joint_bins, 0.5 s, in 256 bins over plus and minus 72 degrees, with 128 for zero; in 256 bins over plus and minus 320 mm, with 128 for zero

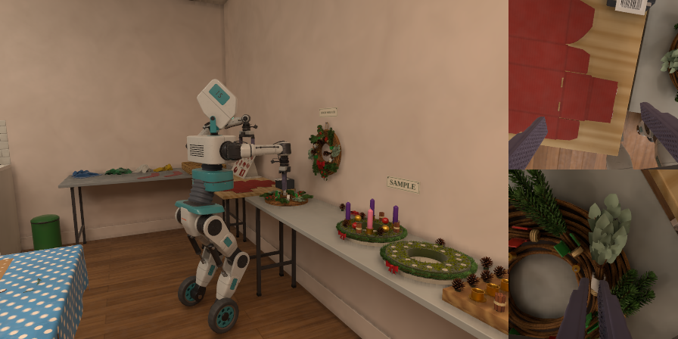R joints 91 23 -100 72 -87 80 108, 556 -138 71, 1 0 -100, 86 50 1, 13. L joints 118 36 -95 84 -68 103 -130, 482 195 317, 0 0 -100, 0 -100 0, 128. Torso joints 294. Base. Camera -1055 -1729 535, 63 76 -14, 77 -64 -2

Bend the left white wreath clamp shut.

123 123 127 119 126 124 124 27 128 128 128 127 128 128 127 255 128 128 128 128
